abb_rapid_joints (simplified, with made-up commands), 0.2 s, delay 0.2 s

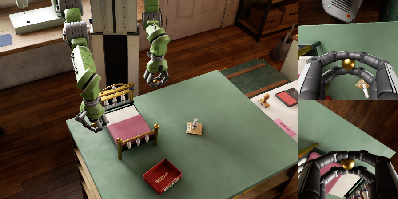R joints -15 23 40 31 142 116 -81, 602 -61 119, -1 0 -100, -54 -84 1, 0, tips 19 -6 130, 18 7 130, -18 4 130, -18 -7 129. L joints 3 -40 49 103 59 -146 -12, 333 210 127, 0 0 -100, -38 93 0, 0, tips 18 6 130, 18 -5 130, -18 -6 130, -18 6 130. Torso joints 841. Base. Camera 1485 98 1117, -72 5 -69, 4 100 3
T_ROB_R: MoveAbsJ [-14.7,23.2,39.8,30.7,141.6,115.5,-81.3], v10, fine, tool0;
T_ROB_R: g_MoveTo 0.0;
T_ROB_R: Set_thumb [18.9,-5.7,129.8];
T_ROB_R: Set_index [18.4,6.6,129.6];
T_ROB_R: Set_middle [-18.4,4.1,130.4];
T_ROB_R: Set_ring [-18.4,-7.5,129.3];
T_ROB_L: MoveAbsJ [3.0,-40.2,49.3,102.9,58.9,-146.1,-12.0], v10, fine, tool0;
T_ROB_L: g_MoveTo 0.0;
T_ROB_L: Set_thumb [18.2,6.2,129.8];
T_ROB_L: Set_index [18.4,-5.5,130.3];
T_ROB_L: Set_middle [-18.4,-6.0,130.0];
T_ROB_L: Set_ring [-18.4,5.8,130.3];
Set_torso [841.1];
Set_base [0.0,0.0,0.0];

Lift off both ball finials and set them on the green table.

T_ROB_R: MoveAbsJ [-14.7,29.4,23.1,31.4,148.6,100.9,-50.0], v400, fine, tool0;
T_ROB_R: Set_thumb [18.6,2.2,124.8];
T_ROB_R: Set_index [18.4,-6.2,121.5];
T_ROB_R: Set_middle [-18.4,-10.6,120.5];
T_ROB_R: Set_ring [-18.4,5.5,121.4];
T_ROB_L: MoveAbsJ [2.8,-29.1,25.9,107.9,48.2,-131.7,-76.3], v500, fine, tool0;
T_ROB_L: Set_thumb [18.8,-2.0,124.2];
T_ROB_L: Set_index [18.4,8.6,120.5];
T_ROB_L: Set_middle [-18.4,8.3,120.4];
T_ROB_L: Set_ring [-18.4,-8.7,120.7];
